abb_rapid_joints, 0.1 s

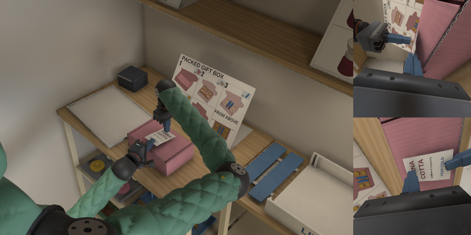R joints 67 25 -71 79 67 -93 -16, 900 -88 112, 0 0 -100, -91 41 0, 0. L joints 7 -5 -25 104 -32 -33 116, 813 -57 101, 98 -15 -12, -11 5 -99, 0. Torso joints 812. Base. Camera -239 -563 1225, 71 27 -65, 36 -93 0
T_ROB_R: MoveAbsJ [66.6,25.3,-71.4,78.7,67.2,-93.0,-16.5], vmax, fine, tool0;
T_ROB_R: g_MoveTo 0.0;
T_ROB_L: MoveAbsJ [7.1,-5.3,-25.0,104.1,-31.9,-33.1,115.8], vmax, fine, tool0;
T_ROB_L: g_MoveTo 0.3;
Set_torso [812.0];
Set_base [0.0,0.0,0.0];

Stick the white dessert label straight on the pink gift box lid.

T_ROB_R: MoveAbsJ [66.1,25.3,-71.5,78.4,66.8,-92.4,-16.6], vmax, fine, tool0;
T_ROB_L: g_MoveTo 0.0;
